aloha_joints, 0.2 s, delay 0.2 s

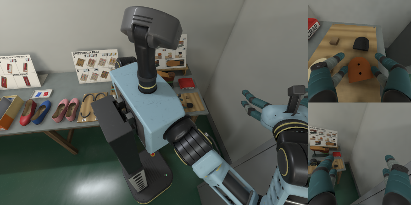R joints 27 60 57 140 112 -98 91, 297 -277 676, 80 53 -29, 60 -72 34, 112, tips 19 -66 131, 19 66 131, -19 66 131, -19 -66 131. L joints -15 12 -11 92 -157 25 -108, 468 174 34, 73 -26 -63, -33 -94 0, 68, tips 19 42 131, 19 -42 131, -19 -35 132, -19 36 131. Torso joints 866. Base. Camera -118 -312 975, 33 53 -78, 84 -54 0
[-0.268, 0.204, -0.196, 1.605, -2.744, 0.432, -1.881, 0.61, 0.019, 0.042, 0.131, 0.019, -0.042, 0.131, -0.019, -0.035, 0.132, -0.019, 0.036, 0.131, 0.477, 1.041, 1.001, 2.441, 1.956, -1.702, 1.588, 1.00, 0.019, -0.066, 0.131, 0.019, 0.066, 0.131, -0.019, 0.066, 0.131, -0.019, -0.066, 0.131, 0.866, 0.000, 0.000, 0.000]

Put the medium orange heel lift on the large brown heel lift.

[-0.283, 0.201, -0.183, 1.657, -2.758, 0.471, -1.870, 0.61, 0.019, 0.042, 0.131, 0.019, -0.042, 0.131, -0.019, -0.028, 0.131, -0.019, 0.029, 0.131, 0.477, 1.041, 1.002, 2.441, 1.956, -1.703, 1.588, 1.00, 0.019, -0.066, 0.131, 0.019, 0.066, 0.131, -0.019, 0.066, 0.131, -0.019, -0.066, 0.131, 0.866, 0.000, 0.000, 0.000]
